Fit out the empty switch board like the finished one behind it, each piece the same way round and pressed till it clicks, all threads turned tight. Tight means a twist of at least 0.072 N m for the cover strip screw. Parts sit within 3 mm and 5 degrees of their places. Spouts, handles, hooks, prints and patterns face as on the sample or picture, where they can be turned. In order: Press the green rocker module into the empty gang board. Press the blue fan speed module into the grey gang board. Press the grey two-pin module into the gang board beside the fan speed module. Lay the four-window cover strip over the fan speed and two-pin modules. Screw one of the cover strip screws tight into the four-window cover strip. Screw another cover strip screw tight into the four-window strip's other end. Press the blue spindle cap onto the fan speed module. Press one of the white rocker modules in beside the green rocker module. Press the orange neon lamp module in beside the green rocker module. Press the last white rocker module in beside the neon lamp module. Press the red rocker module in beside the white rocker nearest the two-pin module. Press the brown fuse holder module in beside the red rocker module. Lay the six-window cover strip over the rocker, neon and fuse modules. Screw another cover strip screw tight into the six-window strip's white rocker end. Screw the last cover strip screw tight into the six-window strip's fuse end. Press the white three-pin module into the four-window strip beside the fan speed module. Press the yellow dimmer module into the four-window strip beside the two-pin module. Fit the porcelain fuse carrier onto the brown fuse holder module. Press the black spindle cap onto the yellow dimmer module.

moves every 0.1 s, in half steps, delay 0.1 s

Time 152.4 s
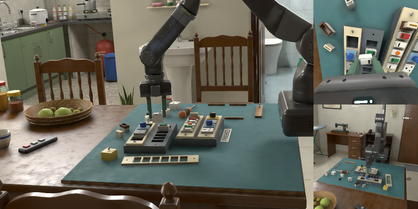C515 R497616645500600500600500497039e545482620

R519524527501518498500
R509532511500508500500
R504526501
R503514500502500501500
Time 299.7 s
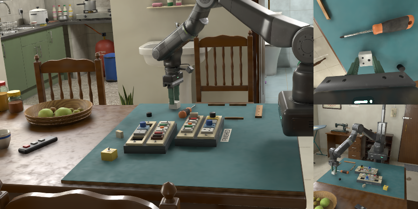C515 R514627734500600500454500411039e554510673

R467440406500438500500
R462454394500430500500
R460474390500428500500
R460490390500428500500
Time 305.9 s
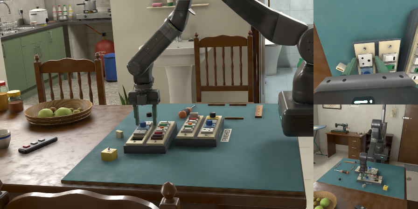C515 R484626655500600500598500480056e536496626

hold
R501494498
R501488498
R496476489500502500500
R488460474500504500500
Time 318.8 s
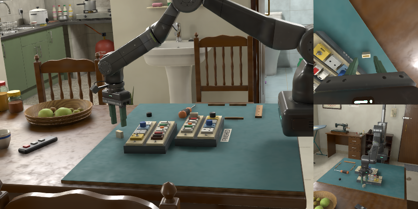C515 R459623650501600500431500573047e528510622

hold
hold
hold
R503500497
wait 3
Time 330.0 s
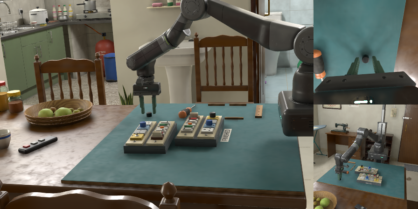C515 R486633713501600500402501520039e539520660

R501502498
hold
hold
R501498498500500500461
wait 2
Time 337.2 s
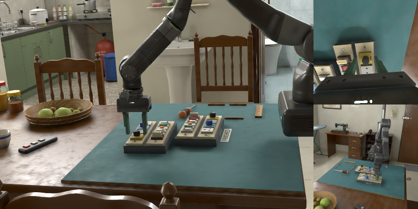C515 R477622619500600500402500520050e535493604

R502494501
R502486501
R506466500
R511440499
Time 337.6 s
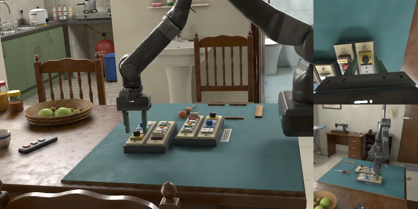C515 R477621619500600500402500520050e536493604

R520418498
R528408498
R537408497
R541416495
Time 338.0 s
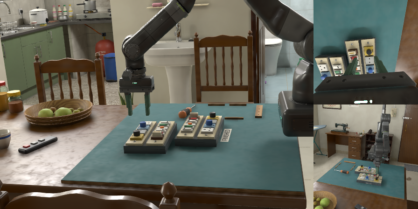C515 R482603619500600500402500520050e544481604

R538436496
R531462497
R520488498
R511504499
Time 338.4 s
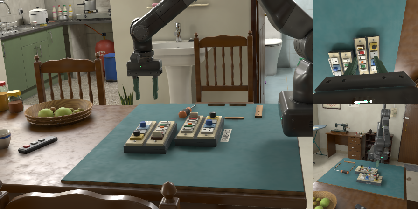C515 R489592618500600500402500520050e555471604

R506510500
hold
R503500500
hold
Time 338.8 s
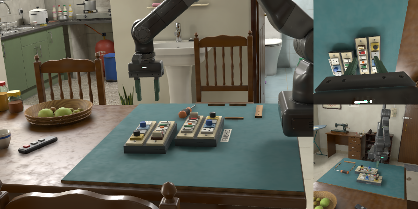C515 R489593618500600500402500520050e555471603

hold
hold
hold
hold
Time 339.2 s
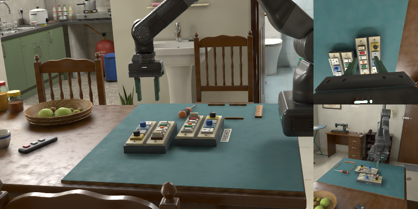C515 R489593618500600500402500520050e555471603

hold
hold
hold
hold
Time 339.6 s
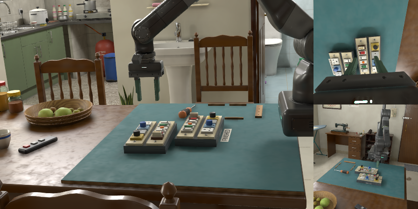C515 R489593618500600500402500520050e555471603

done
